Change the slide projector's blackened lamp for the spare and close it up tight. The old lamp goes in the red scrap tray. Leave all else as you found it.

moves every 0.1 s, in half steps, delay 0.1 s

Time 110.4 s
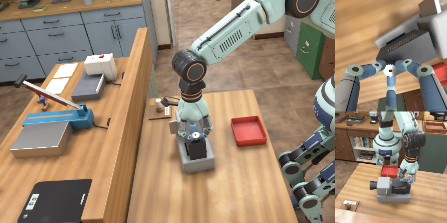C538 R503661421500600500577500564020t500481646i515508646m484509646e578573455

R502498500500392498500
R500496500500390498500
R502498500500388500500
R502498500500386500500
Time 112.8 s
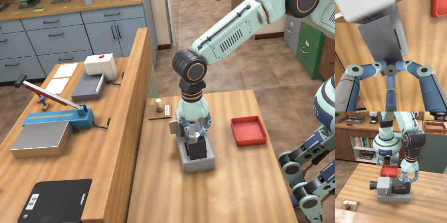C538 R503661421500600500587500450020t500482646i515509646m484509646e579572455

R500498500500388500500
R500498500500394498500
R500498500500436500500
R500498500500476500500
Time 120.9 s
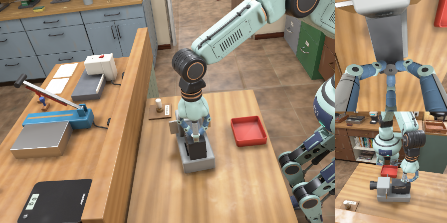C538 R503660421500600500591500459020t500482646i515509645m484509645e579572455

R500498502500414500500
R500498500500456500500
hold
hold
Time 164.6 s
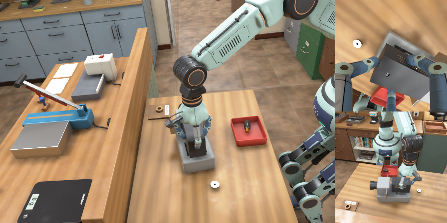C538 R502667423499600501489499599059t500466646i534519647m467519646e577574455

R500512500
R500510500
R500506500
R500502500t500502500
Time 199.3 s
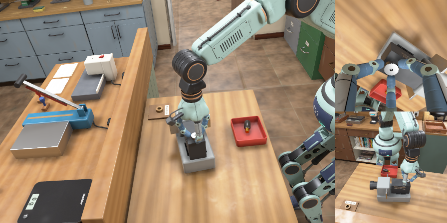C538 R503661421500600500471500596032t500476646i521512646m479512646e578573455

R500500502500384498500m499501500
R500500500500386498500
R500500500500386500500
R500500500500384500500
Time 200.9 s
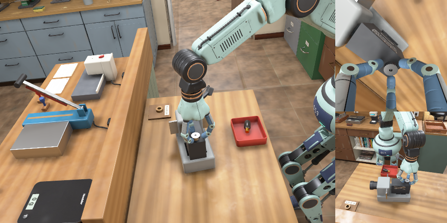C538 R503661421500600500537500407035t500475646i522513646m478513646e579572455

hold
Rt500504500i496497500m505497500
Rt500510500i490494500m510494500
Rt500510500m510494500
Rt500503500i498499499m502499499
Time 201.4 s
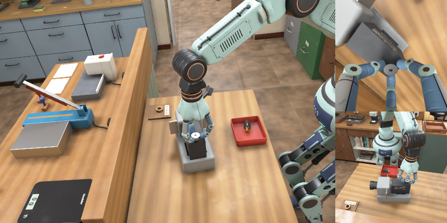C538 R503661421500600500537500407022t500481647i516509647m483510648e579572455

Rt500506496i492495494m510494494
Rt500514492i482489488m519489487
R500500500500506500500t500519489i476486483m525485482
R500498500500546500500t500518490i477488485m524486484
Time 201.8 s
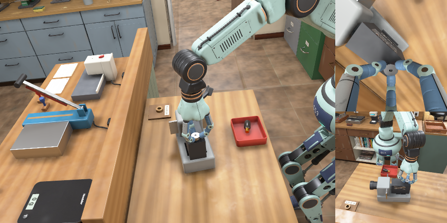C538 R503661421500600500536500407020t500482646i515508645m484509646e579572455

R500498500500588500500
R500498500500606502500
R500498500500610502500
R500498500500612500500
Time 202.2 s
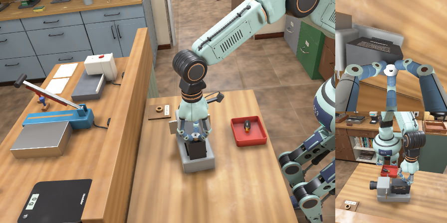C538 R503661421499600500464500407019t500482645i515507645m485510646e579572455

R500498500498610500500
R500498500498610502500i476490485m522484484
R500498500500612500500
R500498500500610500500
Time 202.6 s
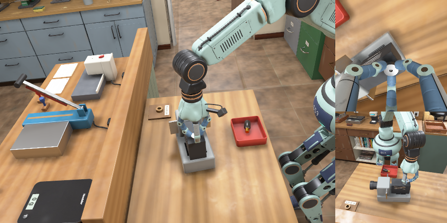C538 R503661421500600500411500454019t500482645i515508645m485510646e579572455

R502498502500612500500
R502498502500612502500
R502498502500612502500
R502498502498612502500
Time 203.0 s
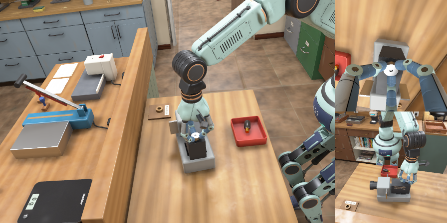C538 R503661421500600500410499544019t500482645i515508645m485510646e579572455

R502498502498612500500i476491485m522484484
R502498500500612500500
R502498500500612500500
R502498500500610502500
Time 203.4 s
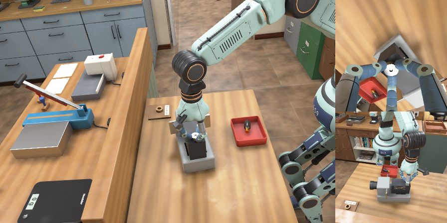C538 R503661421500600500472500596019t500483645i517506645m486511645e578573455

R502498500500604502500i474495485m520480484
R502498500500566500500i472497485m518478484
Ri471499486m516476485
Ri470500485m516475484
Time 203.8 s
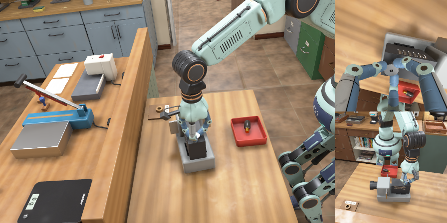C538 R503661421500600500520500598020t500483645i518503645m489514645e578573455

R502498500500502500500
Ri470502485m515474484
hold
R502498500500500500500t500512494i476499489m515480488
R502498500500490500500t500504498i492499497m505493497
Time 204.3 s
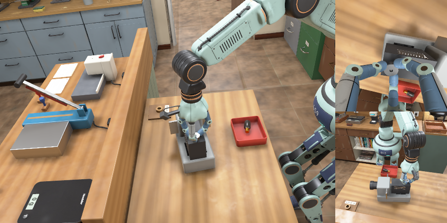C538 R503661421500600500521500598020t500483645i517504645m488513645e578573455

R502498500500480500500t500499500i501500500m499501500
R502498500500486500500t500497500i503501500m498502500
R502494500t500496500i504502500m496503500
R502472500t500481500i514513500m482507500
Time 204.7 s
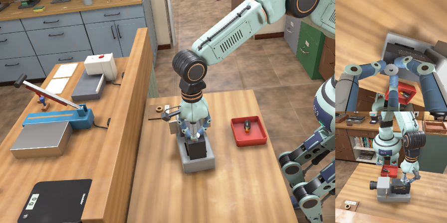C538 R503661421500600500511500599024t500480645i520504646m487515645e579572455

R506446503t500484501i515515500m482505501
R523432508t500488501i510511501m486503501
R546428515i503505501
R567440524
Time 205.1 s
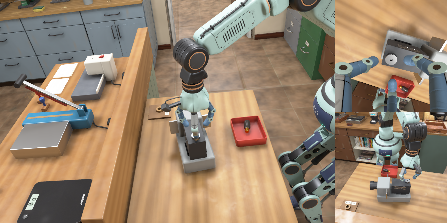C538 R506649422499600500511500599058t500463646i534518646m469520646e585564458

R580452530m498500500
R584458531
R584458531500498498500
R577464528
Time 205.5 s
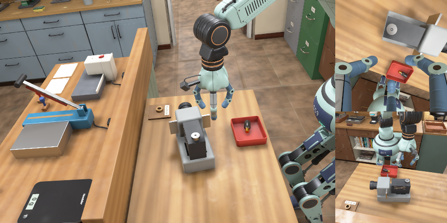C538 R521640428499600500511500599060t500463646i533519647m467520646e597552463

R561472521500500498500
R535484511m500499500
R510494503
hold
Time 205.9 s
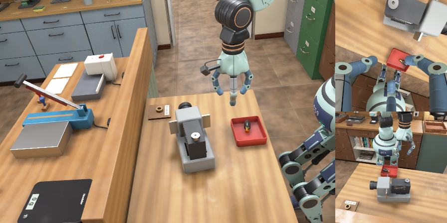C538 R534634433499600500511500599060t500463646i533519647m467519646e609544468

hold
hold
hold
hold
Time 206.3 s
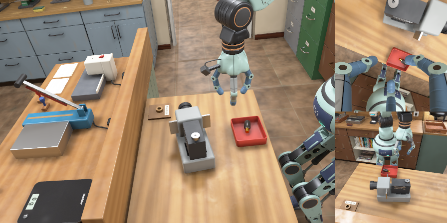C538 R534634433500600500511500599060t500463646i533519647m467519646e609544468

hold
hold
hold
hold
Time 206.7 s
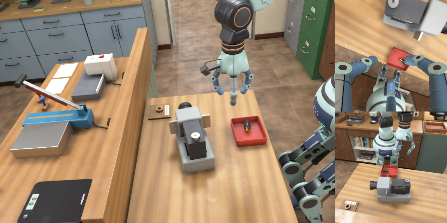C538 R534634433500600500511500599060t500463646i533519647m467519646e609544468

hold
hold
hold
hold
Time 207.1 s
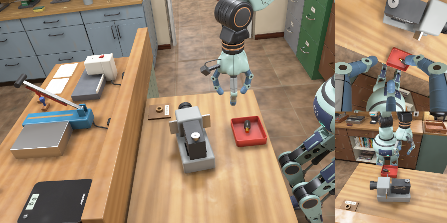C538 R534634433500600500511500599060t500463646i533519647m467519646e609544468

done
